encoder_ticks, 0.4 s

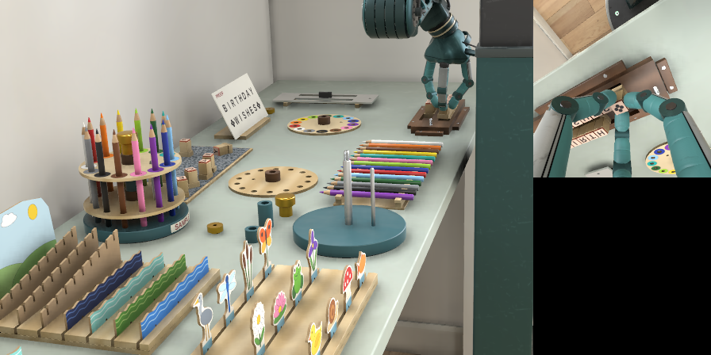R joints 93 -19 116 -31 -75 -117, 24 -228 55, 7 -4 -100, 88 46 4, 13, tips 0 -17 152, 10 6 151, -15 9 152. Torso joints 812. Base. Camera -179 1640 515, 30 -90 -31, -95 -29 -6
3106,1830,3366,1695,1198,720,13,0,-17,152,10,6,151,-15,9,152,812,0,0,2048

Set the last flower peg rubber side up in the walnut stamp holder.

3105,1834,3347,1689,1214,737,0,0,-7,147,4,3,148,-1,4,145,812,0,0,2048
